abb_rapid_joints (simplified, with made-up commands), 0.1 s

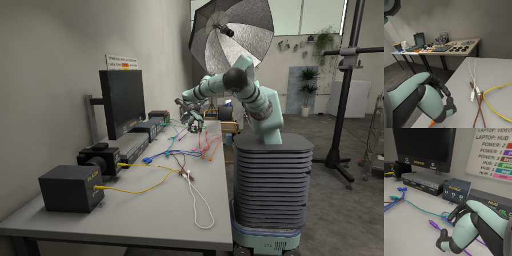R joints 130 50 -109 120 -150 44 -50, 515 49 87, -2 58 -81, 100 5 1, 12, tips 14 22 90, 14 57 91, 6 37 62. L joints 144 83 -128 118 -142 146 -36, 443 409 142, 29 41 -87, 82 -57 0, 0, tips 14 -32 90, 15 -47 92, 5 -36 63. Torso joints 131. Base. Camera 345 1300 423, 11 -96 -27, -99 -11 -2
T_ROB_R: MoveAbsJ [129.7,50.1,-109.5,120.4,-149.7,44.0,-50.0], v10, fine, tool0;
T_ROB_R: g_MoveTo 12.1;
T_ROB_R: Set_thumb [14.5,22.1,90.0];
T_ROB_R: Set_index [14.2,56.9,91.5];
T_ROB_R: Set_middle [5.6,36.5,61.9];
T_ROB_L: MoveAbsJ [143.9,83.5,-128.2,117.7,-142.3,146.4,-36.3], v10, fine, tool0;
T_ROB_L: g_MoveTo 0.0;
T_ROB_L: Set_thumb [14.3,-31.5,90.3];
T_ROB_L: Set_index [15.4,-47.0,91.7];
T_ROB_L: Set_middle [5.0,-36.3,62.6];
Set_torso [131.0];
Set_base [0.0,0.0,0.0];

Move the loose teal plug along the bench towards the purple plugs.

T_ROB_R: MoveAbsJ [130.2,49.5,-110.5,118.9,-145.9,34.8,-54.1], v100, fine, tool0;
T_ROB_R: g_MoveTo 11.7;
T_ROB_R: Set_thumb [14.1,22.3,90.0];
T_ROB_R: Set_index [13.9,57.3,91.5];
T_ROB_R: Set_middle [5.6,36.6,62.1];
T_ROB_L: MoveAbsJ [143.5,83.4,-128.0,117.7,-142.3,146.2,-36.1], v20, fine, tool0;
T_ROB_L: g_MoveTo 0.4;
T_ROB_L: Set_thumb [14.2,-31.5,90.3];
T_ROB_L: Set_index [15.2,-46.7,91.6];
T_ROB_L: Set_middle [5.4,-36.3,62.4];
